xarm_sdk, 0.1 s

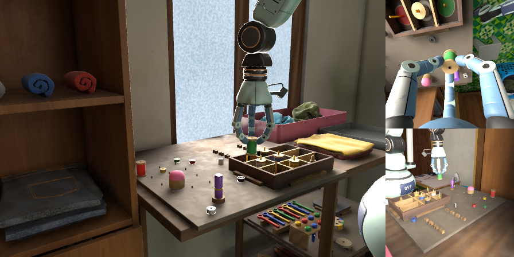R 337 9 157, 2 1 -100, -49 87 0, 23, tips 0 -20 146, 17 10 146, -17 10 146. Base. Camera 1 731 366, 57 -79 -23, -81 -59 -2
arm.set_servo_cartesian([337.5, 9.1, 157.0, -179.9, 1.3, -150.5])
arm.set_gripper_position(138)
arm.move_thumb(0.0, -19.6, 146.3)
arm.move_index(17.1, 9.6, 146.4)
arm.move_middle(-16.7, 9.6, 146.5)
base.move(0.0, 0.0, 0.0)

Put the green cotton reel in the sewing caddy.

arm.set_servo_cartesian([314.4, -41.7, 150.3, -179.5, 0.7, -144.5])
arm.set_gripper_position(49)
arm.move_thumb(0.0, -10.0, 142.1)
arm.move_index(4.0, 2.3, 139.6)
arm.move_middle(-3.5, 2.2, 139.7)
